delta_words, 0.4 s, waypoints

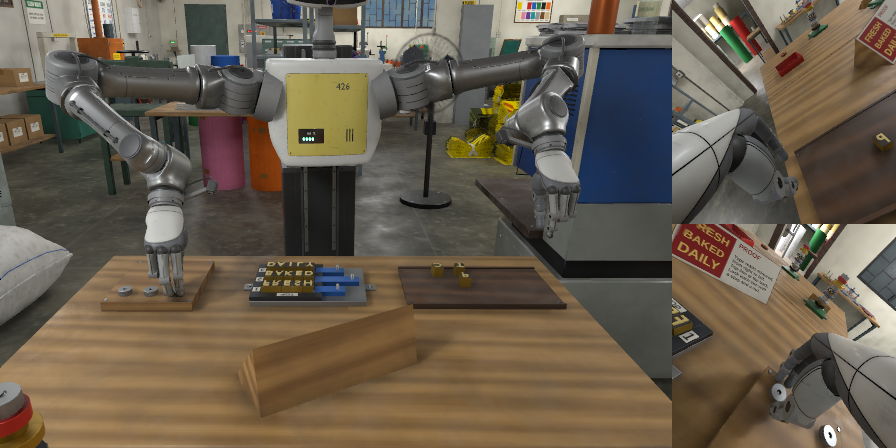R -302 437 870, 0 100 -1, 13 -1 -99, 28, tips 15 28 135, 26 73 136, 7 72 136, -11 43 71. L 418 346 947, 0 100 0, -6 0 100, 14, tips 15 -29 134, 16 -73 136, 7 -47 80, -11 -43 71. Base. Camera 478, 0 34 94, 100 0 0

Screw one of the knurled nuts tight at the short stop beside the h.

R down 7 away 1 open 1t500499500i500500500m500501500r500500500 L right 0t500500500i500500500m500500500r500500500 B500500500
